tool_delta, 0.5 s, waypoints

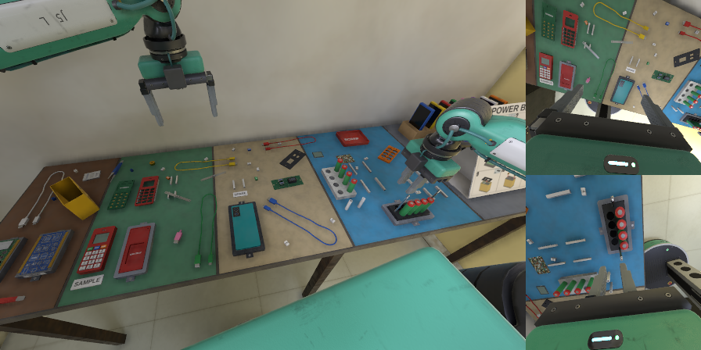R 403 428 365, -1 100 2, 20 2 -98, 25. L -172 239 415, 0 100 0, 94 0 33, 110. Base. Camera 559, 0 73 69, 100 0 0

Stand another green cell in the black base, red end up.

R416412521498501500500 L501500501500500500500 B500500500
